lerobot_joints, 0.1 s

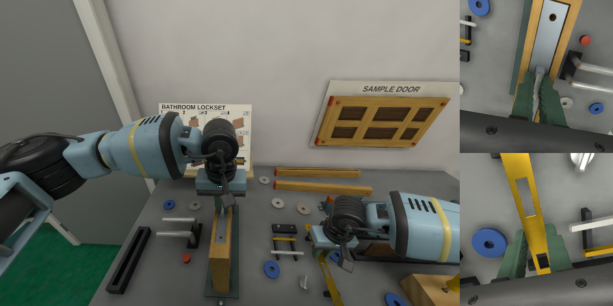R joints 98 56 -110 114 -104 67 -119, 398 -277 867, 1 2 -100, 0 100 2, 23. L joints 107 19 -86 103 -87 93 -97, 416 31 1060, 0 -1 -100, 1 100 -1, 8. Torso joints 489. Base. Head 2 35. Camera 139 3 1430, 82 3 -57, 3 -100 0
{"right_j1.pos": 97.9, "right_j2.pos": 56.3, "right_j3.pos": -110.4, "right_j4.pos": 113.6, "right_j5.pos": -104.3, "right_j6.pos": 67.0, "right_j7.pos": -119.5, "right_grip.pos": 21, "left_j1.pos": 106.9, "left_j2.pos": 19.3, "left_j3.pos": -86.5, "left_j4.pos": 102.8, "left_j5.pos": -86.8, "left_j6.pos": 93.3, "left_j7.pos": -96.7, "left_grip.pos": 8, "t1.pos": 488.6, "forward.pos": 0.0, "left.pos": 0.0, "turn_left.pos": 0.0, "pan.pos": 1.9, "tilt.pos": 34.6}

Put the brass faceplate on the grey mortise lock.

{"right_j1.pos": 98.0, "right_j2.pos": 56.3, "right_j3.pos": -110.3, "right_j4.pos": 113.7, "right_j5.pos": -104.2, "right_j6.pos": 67.0, "right_j7.pos": -119.4, "right_grip.pos": 0, "left_j1.pos": 106.8, "left_j2.pos": 19.4, "left_j3.pos": -86.6, "left_j4.pos": 103.0, "left_j5.pos": -87.0, "left_j6.pos": 93.1, "left_j7.pos": -96.6, "left_grip.pos": 26, "t1.pos": 488.4, "forward.pos": 0.0, "left.pos": -0.2, "turn_left.pos": 0.0, "pan.pos": 2.0, "tilt.pos": 34.5}
